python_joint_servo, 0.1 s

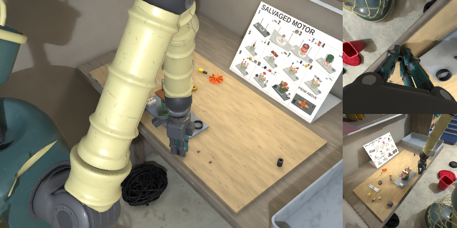R joints 151 7 8 136 -33 -19 -67, 509 -192 38, 0 0 -100, 98 20 0, 12. Torso joints 592. Base. Camera -227 -681 1068, 58 41 -70, 55 -83 -3
arm.servo_j([2.640, 0.119, 0.138, 2.382, -0.572, -0.325, -1.163])
arm.gripper.move(0.012)
torso.move(0.592)
base.move(0.000, 0.000, 0.000)

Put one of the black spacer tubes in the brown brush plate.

arm.servo_j([2.674, 0.128, 0.166, 2.376, -0.551, -0.372, -1.156])
arm.gripper.move(0.000)
